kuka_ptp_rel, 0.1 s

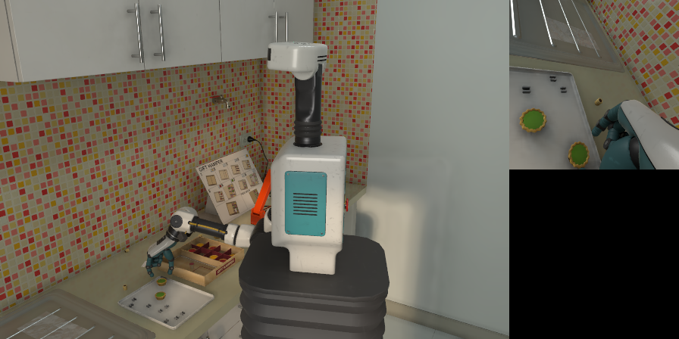R joints 18 14 83 29 -68 -27, 534 -287 51, 0 0 -100, 92 40 0, 30, tips 15 15 124, 15 78 126, 6 43 74, -10 40 66, -21 39 59. Torso joints 438. Base. Camera -94 1020 860, 20 -94 -29, -98 -20 -2

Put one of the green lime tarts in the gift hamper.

PTP_REL {A1 -0.03, A2 -0.12, A3 -1.28, A4 0.35, A5 1.31, A6 -0.73}
GRIP(30.0)
